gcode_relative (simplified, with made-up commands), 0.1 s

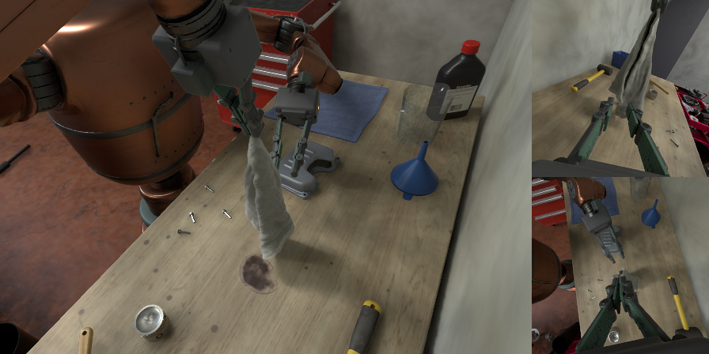R 561 -211 1250, 1 35 -94, 100 -3 0, 1. L 558 -103 1063, 19 -92 -35, -98 -20 0, 30. Camera 777 -535 1533, -37 59 -72, 89 44 -10

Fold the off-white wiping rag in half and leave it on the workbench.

T1 G91 G1 X0.0 Y0.0 Z0.0 A0.0 B0.0 C0.0 S0.8
